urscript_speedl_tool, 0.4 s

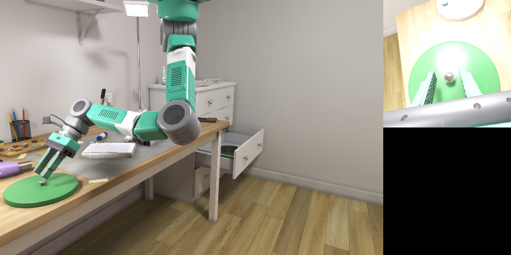R -441 332 744, -43 72 -55, -79 0 62, 42. Base. Camera 1143, 1 24 97, 100 -2 0

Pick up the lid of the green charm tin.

speedl(in_tool([-0.023, -0.001, 0.033, 0.00, 0.00, 0.00]), a=5)
rq_move(158)
set_base([0.000, 0.000, 0.000])
